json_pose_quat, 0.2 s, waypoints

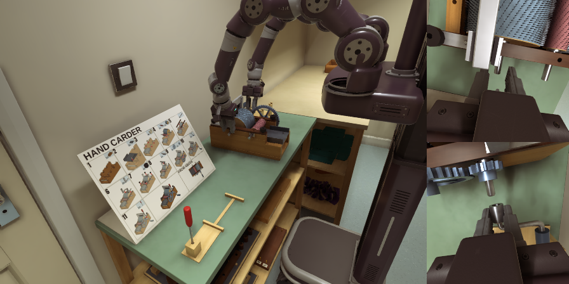R 511 -96 110, -2 26 -97, 99 10 1, 21. L 481 172 133, 2 -31 -95, -100 -10 1, 29. Base. Camera -5 954 581, 52 -71 -48, -83 -56 -7
{"right": {"position": [0.511, -0.096, 0.110], "rotation": [0.096, -0.664, -0.736, -0.090], "gripper": 0.021}, "left": {"position": [0.481, 0.172, 0.133], "rotation": [0.109, 0.731, -0.663, 0.116], "gripper": 0.029}, "base": [0.000, 0.000, 0.000]}

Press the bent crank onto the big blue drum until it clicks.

{"right": {"position": [0.511, -0.097, 0.111], "rotation": [0.093, -0.668, -0.733, -0.091], "gripper": 0.000}, "left": {"position": [0.482, 0.163, 0.109], "rotation": [0.108, 0.731, -0.664, 0.114]}}
